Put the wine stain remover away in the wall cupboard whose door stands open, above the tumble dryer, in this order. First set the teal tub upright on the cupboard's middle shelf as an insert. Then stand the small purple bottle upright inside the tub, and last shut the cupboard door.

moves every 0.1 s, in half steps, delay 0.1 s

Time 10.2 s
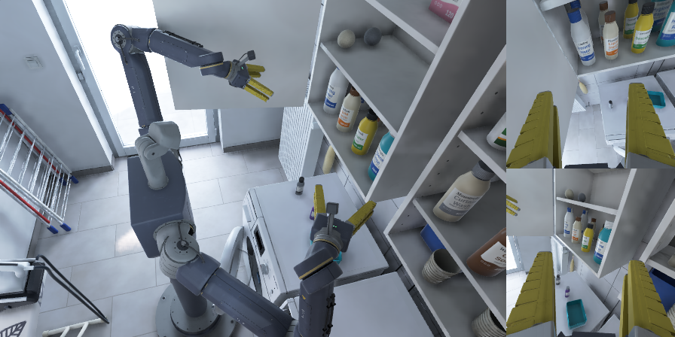C548 R562660372544507589590491456110e536741302 L514661507583550526522514403110e387629527

hold
R504516501497498503500
R509542504491494506500
R516572507484490510500
R520596508478488511500e479534482
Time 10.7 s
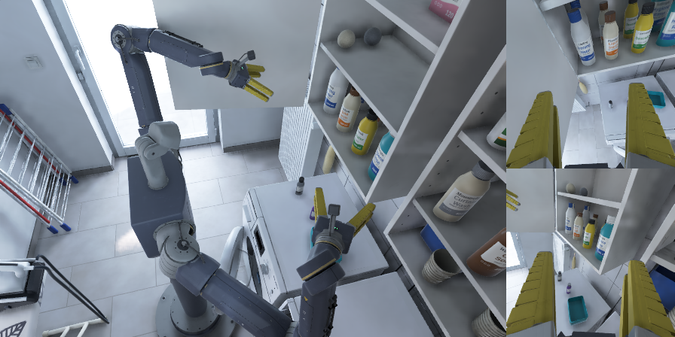C548 R564668373540514590591492460110e535744300 L514661507583550526522514403110e387629527

R525610509477486514500e477538481
R527614510477486514500e477536483
R527614512476486512500e477532483
R527614512476488510500e480530484
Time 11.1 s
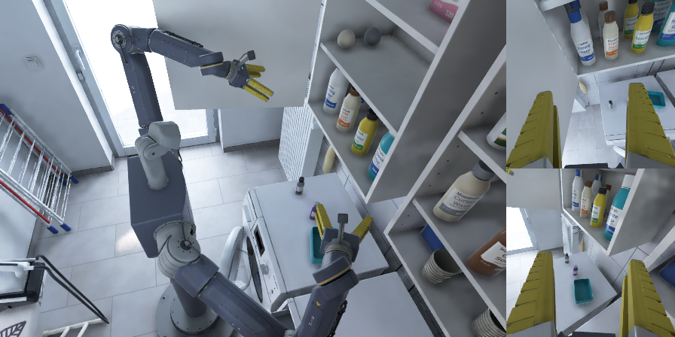C548 R569691375530531590595495471110e530752296 L514661507583550526522514403110e386629527

R529614512478488509500e480528486
R531614511480488509500e481528490
R533612511483488508500e484528493
R534612513483488508500e487528499
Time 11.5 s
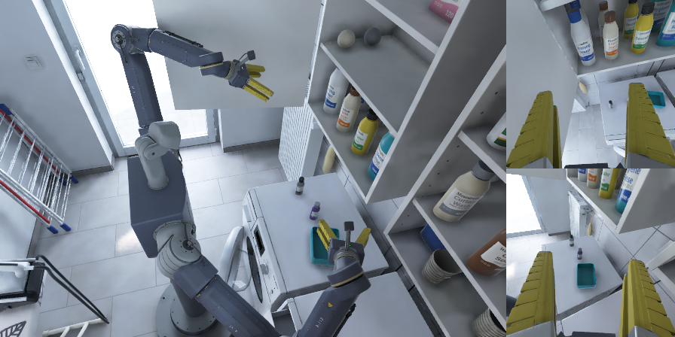C548 R576714377519545587598497480110e526758294 L514661507583550526522514403110e387629527

R534610513485488506500e490528502
R534610515487490505500
R536610514489490505500
R539608516491490504500
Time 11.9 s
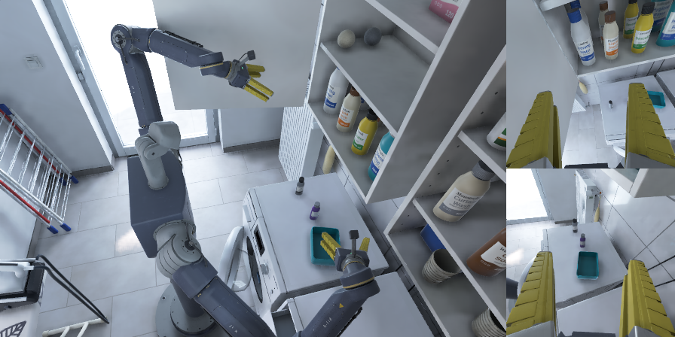C548 R583737380510553584599500488110e524764295 L514661507583550526522514403110e387629527

R541608515493490504500e498532519
R541606515495492503500e502534524
R541608517497492503500e503534528
R543608517499492502500
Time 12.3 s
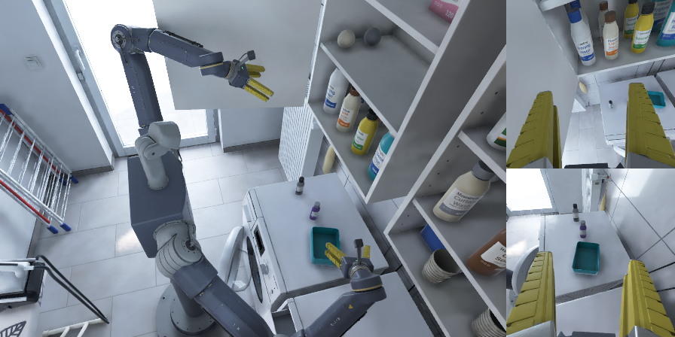C548 R591759383503556583600502495110e525770300 L514661507583550526522514403110e387629527

R545606518503492503500
R547604518503492503500
R546602520505492503500
R546598520507494503500e516526552
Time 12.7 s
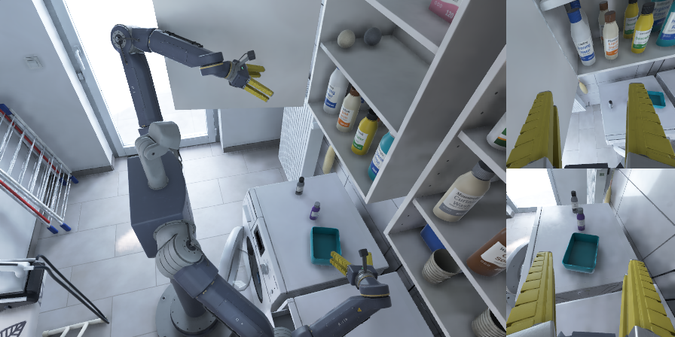C548 R601780387495554584600505502110e527775308 L514661507583550526522514403110e387629527

R541586517509496502500e516522552
R534566513507496503500e514514542
R520540508
R509516504
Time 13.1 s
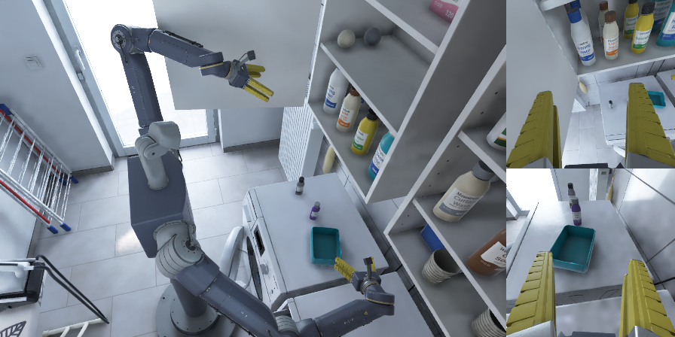C548 R607795390491549587600507506110e530778317 L514661507583550526522514403110e386629527

hold
hold
R499502502500500500489
R497512523502500500500
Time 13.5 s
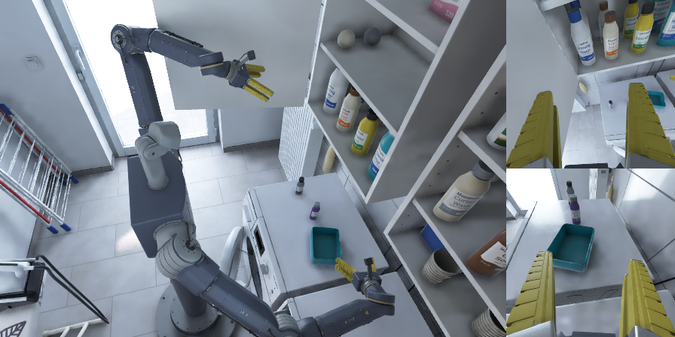C548 R608795390492550586600506506110e530778317 L514661507583550526522514403110e387629527

R497524548504500501469
R495538575506502501500
R493544592506502501460
R490552597506502501500
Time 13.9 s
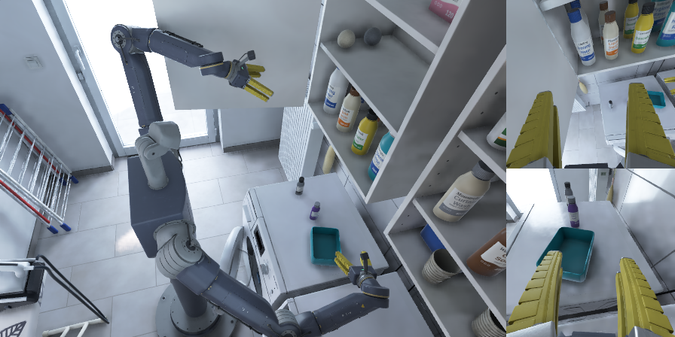C548 R607802403492547588600507505077e530784325 L514661507583550526522514403110e387629527

R493554592506502501476
R493560576e492536562
R495560559504500499496
R497556538
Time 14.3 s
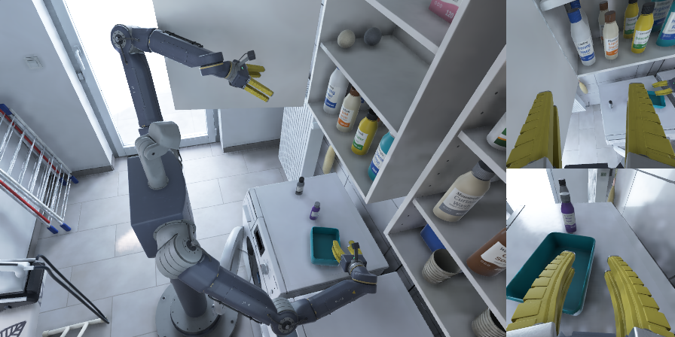C548 R605814420492543590600507505050e529791337 L514661507583550526522514403110e387629527

R499546523
R500526510
R499510504
hold
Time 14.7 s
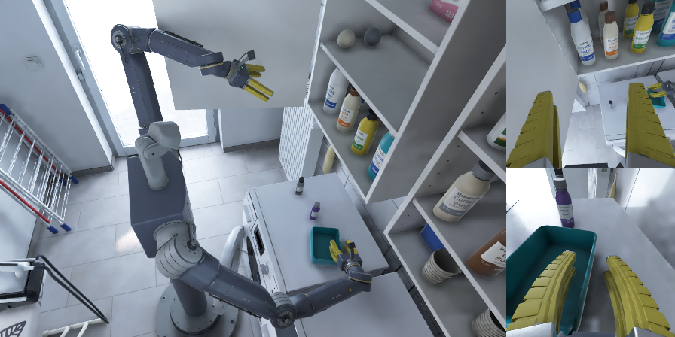C548 R605820423492543590600507505050e529793341 L514661507583550526522514403110e387629527

R500500498498500500460
R500500500500500500460
R500498500500500500460
hold
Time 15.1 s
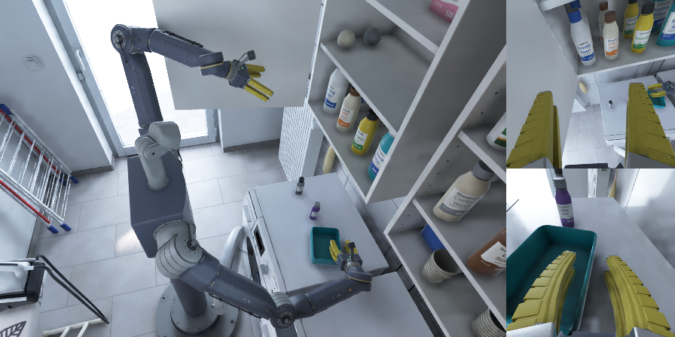C548 R605820423492543590600507505042e528793341 L514661507583550526522514403110e387629527

R500500500500500500460
R500500500500500500471
R500500500
hold
